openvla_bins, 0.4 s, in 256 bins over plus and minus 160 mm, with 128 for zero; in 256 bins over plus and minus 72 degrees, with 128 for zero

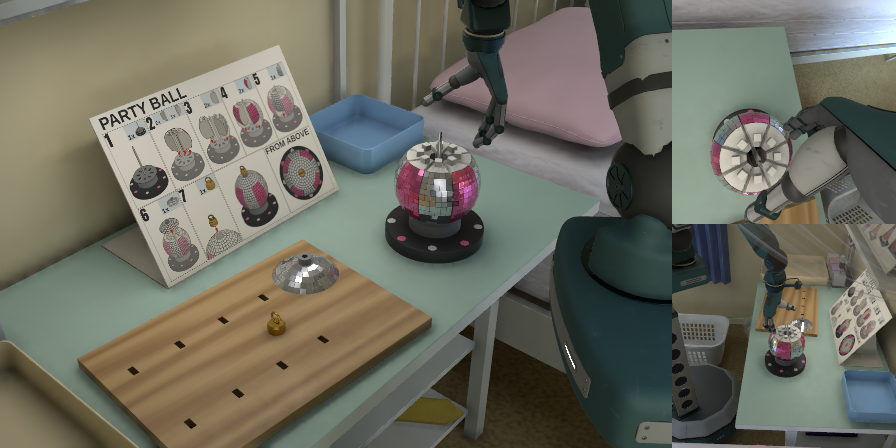R 195 -172 1352, -59 64 49, 80 54 26, 96, tips 15 -9 124, 21 104 125, 6 101 126. Base. Camera 833, -1 -84 -55

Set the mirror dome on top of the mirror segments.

126 129 127 128 126 127 255 129 132 128 129 122 128 128 124 128 128 128 128
